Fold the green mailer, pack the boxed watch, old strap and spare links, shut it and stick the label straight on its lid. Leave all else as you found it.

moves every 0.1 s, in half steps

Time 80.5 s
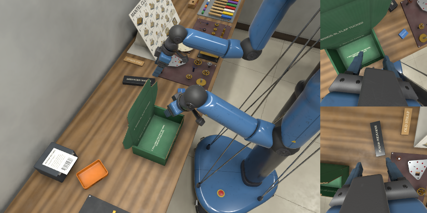C554 R499714458463593504512501599070e601673451 L520708396477589539585499552060e606673342

R447556544500498494500 L531542598500538500500
R447556542500498494500 L531542596502538502500
R452552537499498492500 L530542594502538502500
R471530522 L530542594502538500500
L531542596502538500500
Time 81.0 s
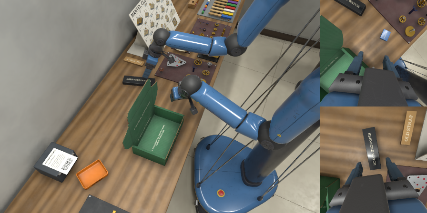C554 R488726466468595503511501599070e586670454 L528719420490589545598500522060e598673346

R502500500 L533542596502538500500
L532538588500536500500
L520522553500522500500
L505506518
hold
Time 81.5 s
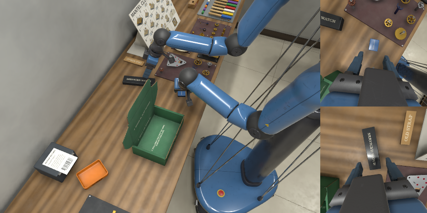C554 R488726467468595503511501599070e586670454 L534727438501589546600500498060e590672355

hold
hold
hold
hold
L498500500
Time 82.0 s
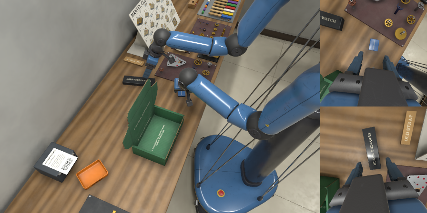C554 R488726467468595503511500599070e586670454 L533727437501589546600500498060e590672355

hold
hold
hold
R482534503 L501530520500502500500
R466568504 L501560542
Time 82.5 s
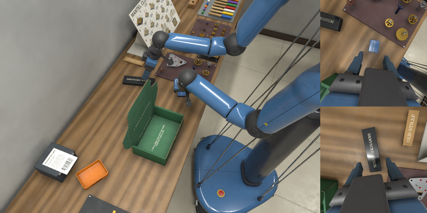C554 R486731467468595503511500599070e584670454 L533732440502589546600500497060e589672356

R460578505 L499572548
R460576505 L497568546
R470556504 L498550534
R484530501 L501528520
R494510500 L505512508
